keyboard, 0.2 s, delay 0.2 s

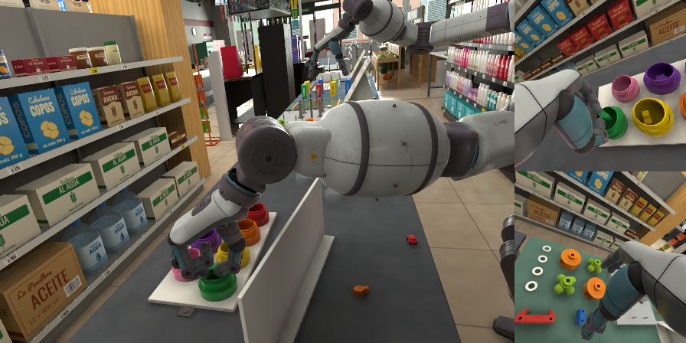R 266 130 1364, 0 100 0, -81 0 59, 119, tips 21 -14 152, 30 130 154, 6 130 155. L -123 358 464, 0 100 0, 100 0 7, 2, tips 24 -40 134, 28 -69 136, 9 -56 79. Base. Camera 402, -4 35 94, 99 12 0

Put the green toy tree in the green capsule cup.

L> r1 z2 thumb 0 1 0
